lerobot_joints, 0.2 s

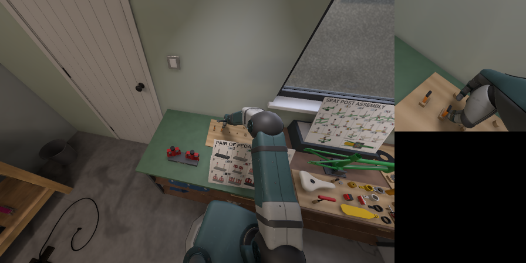R joints -24 59 80 1 15, 692 300 95, -1 17 -99, 98 20 3, 13, tips 15 27 124, 15 67 126, 6 43 74. Torso joints 713. Base. Head 25 52. Camera 9 205 858, 56 26 -79, 42 -91 0
{"j1.pos": -23.5, "j2.pos": 59.3, "j3.pos": 79.7, "j4.pos": 1.4, "j5.pos": 15.0, "grip.pos": 14, "thumb_x.pos": 15.2, "thumb_y.pos": 27.0, "thumb_z.pos": 124.4, "index_x.pos": 15.4, "index_y.pos": 67.0, "index_z.pos": 125.6, "middle_x.pos": 6.0, "middle_y.pos": 43.3, "middle_z.pos": 74.3, "t1.pos": 713.0, "forward.pos": 0.0, "left.pos": 0.0, "turn_left.pos": 0.0, "pan.pos": 25.0, "tilt.pos": 52.0}

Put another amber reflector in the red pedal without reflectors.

{"j1.pos": -22.8, "j2.pos": 59.9, "j3.pos": 79.0, "j4.pos": 0.7, "j5.pos": 15.3, "grip.pos": 13, "thumb_x.pos": 15.2, "thumb_y.pos": 26.2, "thumb_z.pos": 124.4, "index_x.pos": 15.1, "index_y.pos": 67.1, "index_z.pos": 125.5, "middle_x.pos": 5.8, "middle_y.pos": 43.7, "middle_z.pos": 74.0, "t1.pos": 713.0, "forward.pos": 0.1, "left.pos": 0.0, "turn_left.pos": 0.0, "pan.pos": 24.9, "tilt.pos": 52.0}
